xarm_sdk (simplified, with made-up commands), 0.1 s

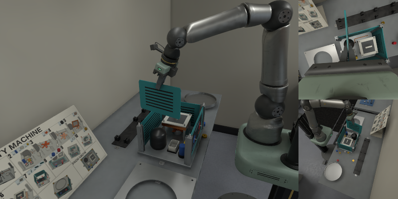R 491 200 353, 37 -6 -93, -15 -99 0, 4. Base. Camera 174 906 671, 42 -79 -44, -90 -44 -5
arm.set_servo_cartesian([490.9, 200.5, 352.5, 179.9, -22.2, -8.6])
arm.set_gripper_position(28)
base.move(0.0, 0.0, 0.0)

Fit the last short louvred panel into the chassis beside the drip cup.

arm.set_servo_cartesian([457.3, 249.9, 344.5, 179.9, -22.2, -1.6])
arm.set_gripper_position(0)
